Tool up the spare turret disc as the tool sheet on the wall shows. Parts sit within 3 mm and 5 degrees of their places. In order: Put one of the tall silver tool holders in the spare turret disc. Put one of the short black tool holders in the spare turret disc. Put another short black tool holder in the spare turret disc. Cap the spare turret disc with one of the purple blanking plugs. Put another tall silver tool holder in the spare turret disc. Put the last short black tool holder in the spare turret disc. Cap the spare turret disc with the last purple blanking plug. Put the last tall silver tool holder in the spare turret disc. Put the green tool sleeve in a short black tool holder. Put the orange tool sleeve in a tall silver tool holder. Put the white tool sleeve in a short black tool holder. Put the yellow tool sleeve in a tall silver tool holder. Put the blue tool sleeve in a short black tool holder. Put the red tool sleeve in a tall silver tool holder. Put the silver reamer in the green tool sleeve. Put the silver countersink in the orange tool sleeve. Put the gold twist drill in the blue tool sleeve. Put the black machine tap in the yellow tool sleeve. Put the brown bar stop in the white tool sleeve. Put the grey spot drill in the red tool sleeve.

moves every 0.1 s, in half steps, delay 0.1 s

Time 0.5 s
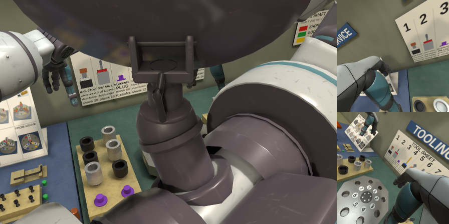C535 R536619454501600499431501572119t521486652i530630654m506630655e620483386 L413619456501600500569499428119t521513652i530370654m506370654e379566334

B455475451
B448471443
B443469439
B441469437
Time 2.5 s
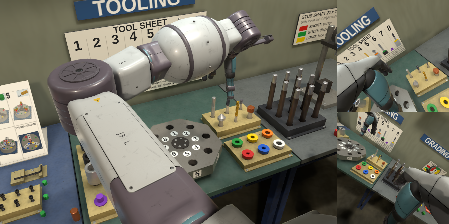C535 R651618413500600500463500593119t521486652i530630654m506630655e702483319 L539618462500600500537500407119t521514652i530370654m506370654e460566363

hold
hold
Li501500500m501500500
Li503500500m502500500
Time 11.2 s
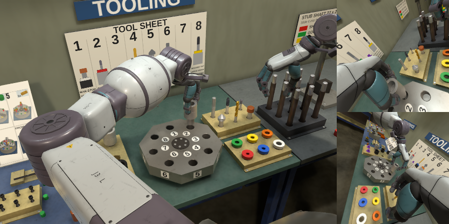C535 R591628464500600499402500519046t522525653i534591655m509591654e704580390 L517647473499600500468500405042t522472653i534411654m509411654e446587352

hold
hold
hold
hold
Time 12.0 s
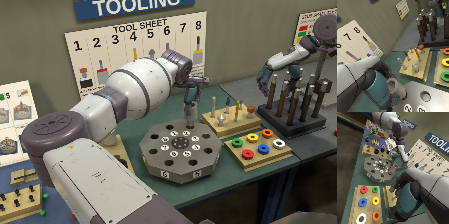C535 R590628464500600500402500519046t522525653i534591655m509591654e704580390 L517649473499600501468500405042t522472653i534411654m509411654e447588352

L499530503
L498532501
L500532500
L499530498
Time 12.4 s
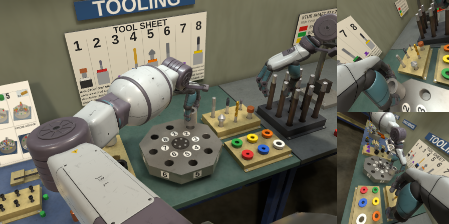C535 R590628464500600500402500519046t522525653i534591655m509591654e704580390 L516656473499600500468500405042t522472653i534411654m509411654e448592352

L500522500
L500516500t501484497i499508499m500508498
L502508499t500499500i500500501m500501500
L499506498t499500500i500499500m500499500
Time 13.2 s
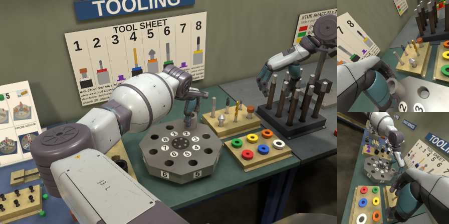C535 R590628463500600500402500519046t522525653i534591655m509591654e704580390 L516661473499600501468500405047t522475653i534409655m509408654e448594352

Lt500507500i499493499m500493499
Lt500505500i499495500m500496500
L498496501t500502500i500499500m500499500
L500478500m500501500e496482501
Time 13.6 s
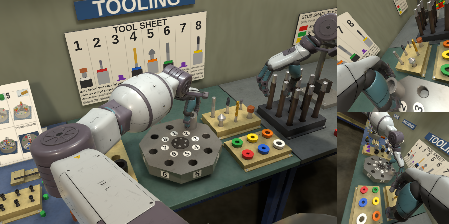C535 R591628463500600500402500519046t522525653i534591655m509591654e704580390 L516661473499600501468500405058t521481653i534403654m509403654e448594352

L500454500m500501500e495470504
L493426498t500499500i500501500e490458502
L482410496
L453414489
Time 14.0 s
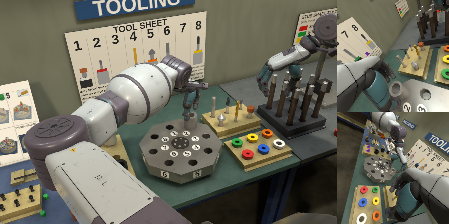C535 R591628463500600500402500519046t522525653i534591655m509591654e704581390 L515647473499600501468501405056t521480653i534404654m509404654e446587351

L424432485
L398462482e452480456
L391486481e452490451
L387506478e454502451
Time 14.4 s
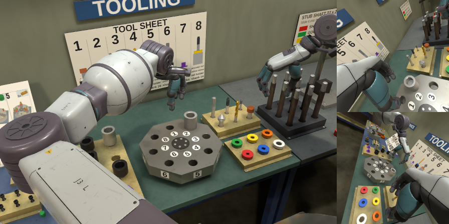C535 R590628463500600500402500519046t522525653i534591655m509591654e704580390 L496638469499600501468501405056t521480653i534404654m509404654e436583342

L388516479e459510451
L388518479e464512454
L388518479e466508455
L387518478
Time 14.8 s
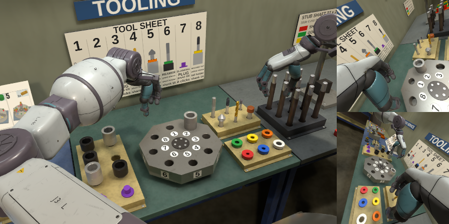C535 R591628463500600500402500519046t522525653i534591655m509591654e704580390 L473641464499600501468501405056t521480653i534404654m509404654e429585332

L387520478
L388518479
L390518479498500501500e479506467
L388518479e483504470
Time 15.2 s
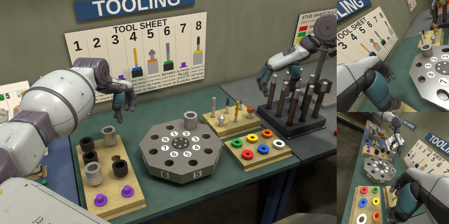C535 R590628463500600500402500519046t522525653i534591655m509591654e704580390 L450645459499600501468500405056t521480653i534404654m509404654e423587324

L388516479e485508471
L390522479e489512476
L392530480e492514484
L406546483500498500500e497518491
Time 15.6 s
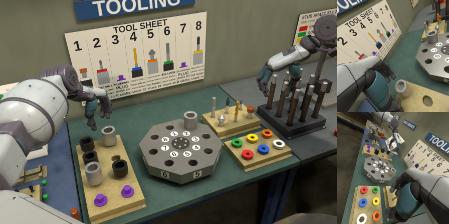C535 R590628463500600500402500519046t522525653i534591655m509591654e704580390 L427649455499600501467500405056t521480653i534404654m509404654e421589319

L427562486
L459556494500500500500
L484544497
L499520503
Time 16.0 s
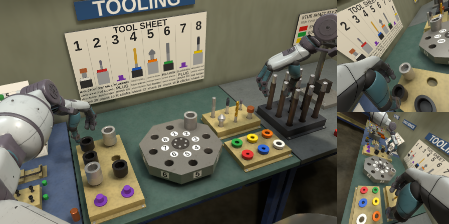C535 R590628463500600500402500519046t522525653i534591655m509591654e704580390 L417660453500600500468500405056t521480653i534404654m509404654e422595319

L500506500
hold
hold
L501522497
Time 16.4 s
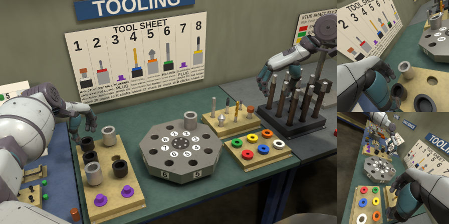C535 R591628463500600500402500519046t522525653i534591655m509591654e704580390 L417661453499600500468500405056t521480653i534404654m509404654e422595319

L500544496t500499500i500501500m500501500
L500552496t500495500i500505500m500505500
L499540498
L500526500t500496500i500505500m500505500
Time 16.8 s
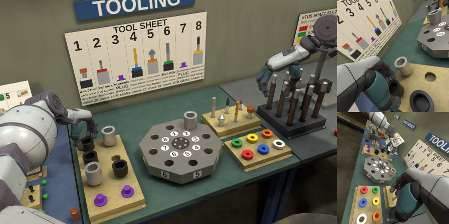C535 R590628463500600500402500519046t522525653i534591655m509591654e704580390 L417670452499600500468500405049t521477653i534407654m509407654e423599319

L500516500t500497500i500499500m500499500
Lt500497500
L500504500t500496500i499503500m500503500
Lt501484497i499510499m500510498
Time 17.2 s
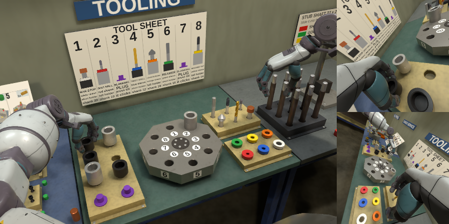C535 R590628463500600500402500519046t522525653i534591655m509591654e704580390 L417672452499600500468500405045t522474653i534408655m509408654e423601319

Lt502473493i498516497m499515496
Lt503470491i498516496m499515495
Lt503468491i498517496m499516495
hold
Lt502469491
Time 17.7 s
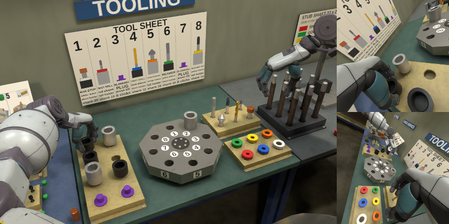C535 R590628463500600500402500519046t522525653i534591655m509591654e704580390 L417672452499600500468500405041t522472653i534410654m508411654e424601319

L500498500
L500492500
L500484500e495486498
L500470500
L500454500
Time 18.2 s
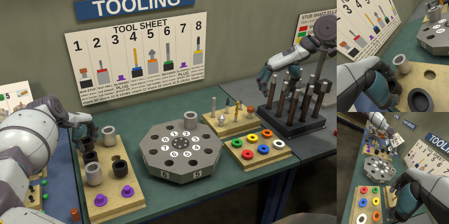C535 R590628464500600500402500519046t522525653i534591655m509591654e704581390 L417671453499600500468500405041t522472653i534411654m508411654e423599319

L502428499
L502408499
L511394500e487452494
L525392504e490448502
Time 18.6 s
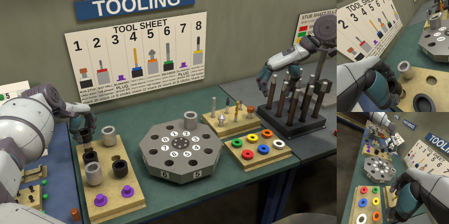C535 R590628464500600500402500519046t522525653i534591655m509591654e704581390 L417656452499600501468500405041t522472653i534411654m508411654e420592318

L552406513e496452508
L577428518
L598458524
L606482527
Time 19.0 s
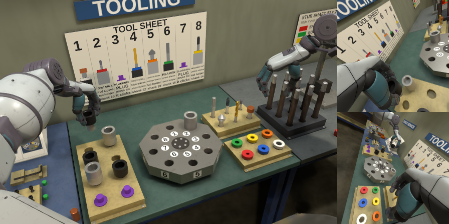C535 R590628463500600500402500519046t522525653i534591655m509591654e704580390 L429639455499600500468500405041t521472653i534411654m508411654e421585320

L610504528e518498532
L610512526e520500531
L610516526e524502536
L608518526e527506539
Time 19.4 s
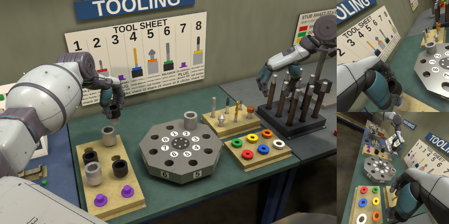C535 R590628464500600500402500519046t522525653i534591655m509591654e704580390 L452641461499600500468500405041t522472653i534411654m508411654e425585327

L610520526e530508542
L608520526e533506543
L608518526e536506546
L608518526e539508548
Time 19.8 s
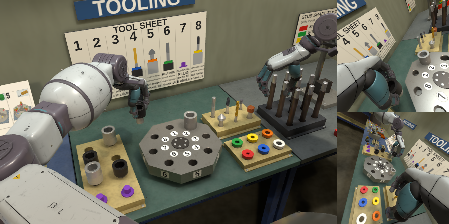C535 R590628464500600500402500519046t522525653i534591655m509591654e704580390 L474645467499600500468500405041t522472653i534411654m508411654e432587336

L603522524e541510547
L594524523e540512541
L563526515e529512528
L530526506
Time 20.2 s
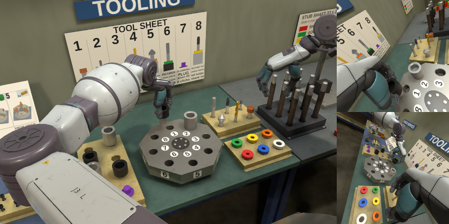C535 R591628464500600500402500519046t522525653i534591655m509591654e704580390 L494651472499600500468500405041t522472653i534411654m508411654e440589345

L506516500
hold
hold
Lt501469491m501516495
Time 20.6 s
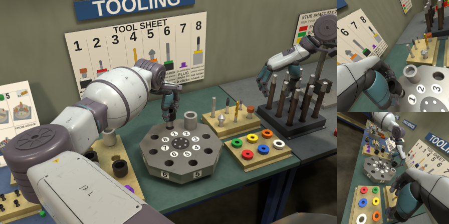C535 R590628463500600500402500519046t522525653i534591655m509591654e704580390 L496654473499600500468500405041t522472653i534411654m508411654e440590345

hold
hold
L498508501
L498518501
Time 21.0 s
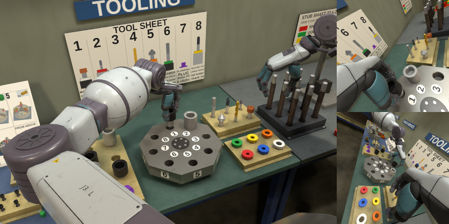C535 R591628464500600500402500519046t522525653i534591655m509591654e704580390 L496654473499600500468500405041t521472653i534411654m509410654e440591345

L500528500
L503530501
L502534499
L500536500
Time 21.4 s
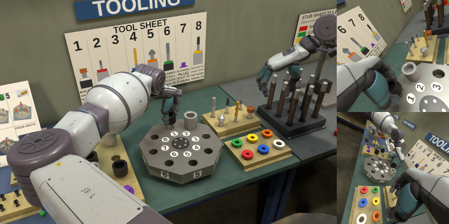C535 R590628463500600500402500519046t522525653i534591655m509591654e704580390 L496660473499600500468500405041t521472653i534411654m509410654e442594345

L500526500e501508497
L500520500t502476494i498512497m500512496e502504499
L500510500t501492499i499504500m500504499
L499506498t500501500i500499500m500499500
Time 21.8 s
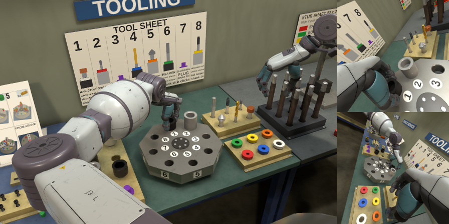C535 R590628463500600500402500519046t522525653i534591655m509591654e704580390 L496666473500600500468500405042t521472653i534411654m509410654e442596346

L499506498
Li500499500m500499500
Lt500501500
Lt500503500i500497500m500498500
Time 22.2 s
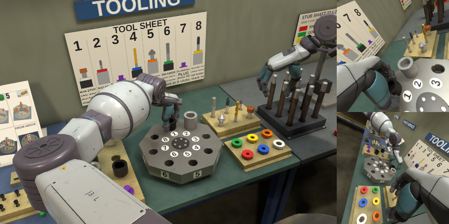C535 R591628463500600500402500519046t522525653i534591655m509591654e704580390 L496667473499600500468500405046t521474653i535409655m509408655e442596346

Lt500507500i499494500m500494500
L500498500i499493500m500494500
L500480500t501503500i499497500m500497500
L500456500i500501500m500501500
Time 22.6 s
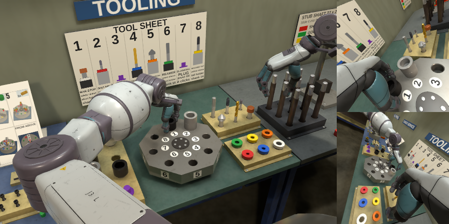C535 R590628463500600500402500519046t522525653i534591655m509591654e704580390 L496667473499600500468500405058t520480653i534402655m509402655e442596345

L499428498
L495412491e482456492
L475420467e461456470
L450444440e443470442
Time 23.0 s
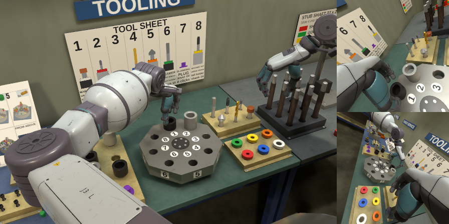C535 R591628463500600500402500519046t522525653i534591655m509591654e704580390 L495652472499600501468500405057t521480653i534404655m509403655e438588343

L432480420e432488420
L426502414e435498415
L425520412e436504406
L428524414e443506408
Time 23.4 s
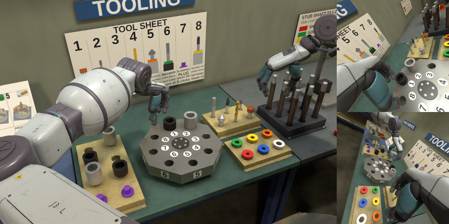C535 R590628463500600500402500519046t522525653i534591655m509591654e704580390 L482648456499600501468501405057t521480653i534404655m509404655e424587326

L428524414e448506406
L427526412e453502407
L427524412
L428526414
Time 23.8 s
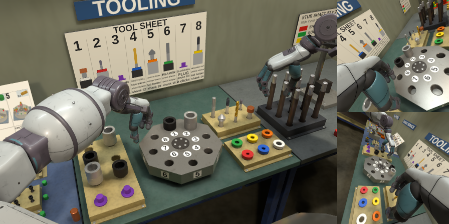C535 R591628463500600500402500519046t522525653i534591655m509591654e704581390 L468653438499600501468501405057t521480653i534404655m509404655e414588306

L432528420
L439534427
L460534451e486504445
L482534479e495504476
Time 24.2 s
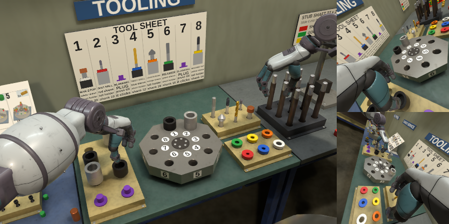C535 R590628463500600500402500519046t522525653i534591655m509591654e704581390 L454659421499600501468500405057t521480653i534404655m509404655e410589289

L497522497e500500500
hold
hold
hold
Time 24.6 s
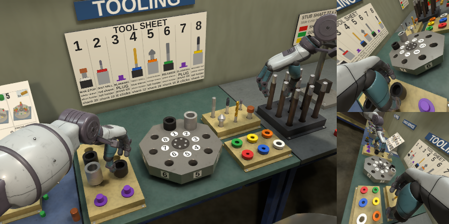C535 R591628464500600500402500519046t522525653i534591655m509591654e704580390 L453662420499600500468500405057t521480653i534404655m509404655e410589289

hold
hold
L500520500
L502538499500498500500t500498500i500502500m500502500
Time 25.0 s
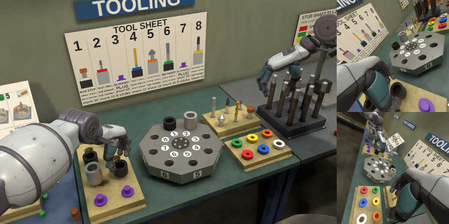C535 R590628463500600500402500519046t522525653i534591655m509591654e704580390 L453662420499600500468500405057t521480653i534404655m509404655e410590289

L502546499t500495500i500505500m500505500
L501536502i500505500m500505500
L500524500t500496500i500505500m500505500
L501514497t500497500i500499500m500505500
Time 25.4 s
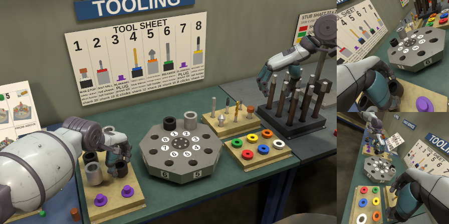C535 R590628463500600500402500519046t522525653i534591655m509591654e704580390 L453670420499600500469500405048t521476653i534408655m509408655e410593290

L499506498t500497500i500499500m500501500
Lt500495499i499504499m500503499
Lt501483497i499511498m500508497
Lt502472493i499516497m499514495
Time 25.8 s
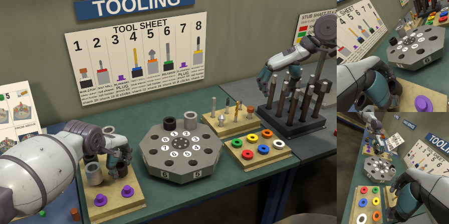C535 R591628463500600500402500519046t522525653i534591655m509591654e704580390 L453672420499600500469500405045t522474653i534409654m509410655e410593290

Lt503469492i498517497m499516495
Lt503469491i498517496m500516495
Lm500516495
hold
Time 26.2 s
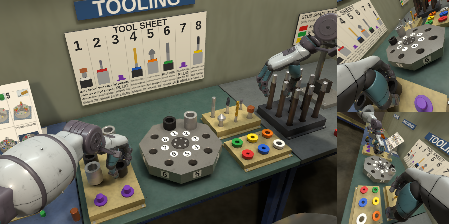C535 R590628463500600500402500519046t522525653i534591655m509591654e704580390 L453672420499600500469500405041t521473653i534411654m508411654e410593290

hold
L500494500
L500486500
L501472502
L503456501
L504436500e494472496
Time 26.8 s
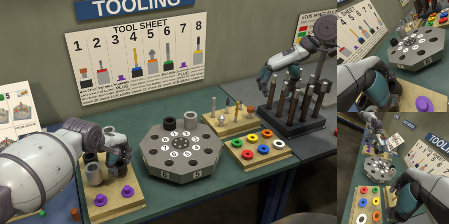C535 R590628464500600500402500519046t522525653i534591655m509591654e704580390 L453667420499600500469500405041t522473653i534411654m508411654e410592290

L511418500e494468496
L537418508e499470513
L571434514e505482532
L597462522e512492551
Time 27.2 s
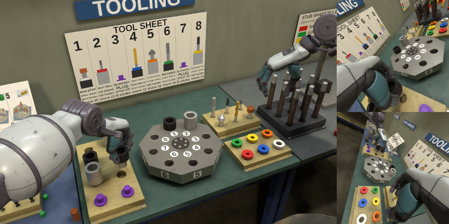C535 R590628463500600500402500519046t522525653i534591655m509591654e704581390 L461653421499600500469500405041t522473653i534411654m508412654e410587292

L607480525e517498558
L609492524e524508566
L609494524e527510567
L609494524e530510570
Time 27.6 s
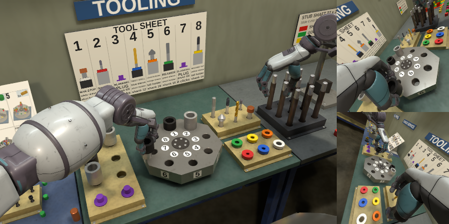C535 R590628464500600500402500519046t522525653i534591655m509591654e704580390 L483650427499600500469500405041t522473653i534411654m508412654e414587305

L610496521e533510571
L608494522e537508572
L609494524e539508571
L609494524e545508575
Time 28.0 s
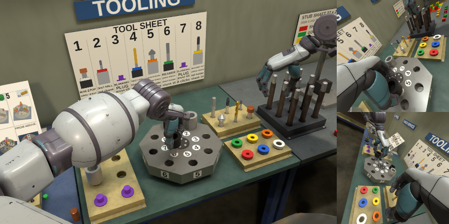C535 R590628464500600500402500519046t522525653i534591655m509591654e704580390 L505650432499600500469500405041t522473653i534411654m508412654e422589320

L608498522e548510574
L604498521e552510571
L595502520e551512564
L564514513502500499500e537516542
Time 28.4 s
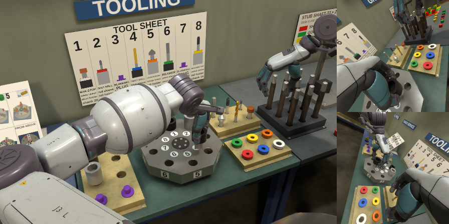C535 R591628463500600500402500519046t522525653i534591655m509591654e704580390 L526650437499600500469499405041t522473653i534411654m508412654e432592335

L532518505e517514517
L506512500
hold
hold
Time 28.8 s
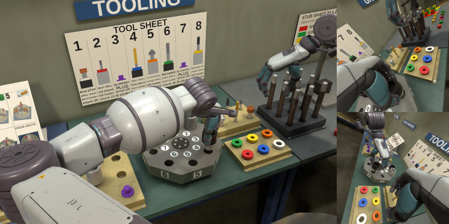C535 R590628463500600500402500519046t522525653i534591655m509591654e704580390 L530654437500600500469500405041t522473653i534411654m508412654e434594338

hold
L503508501
L501520504
L501530502
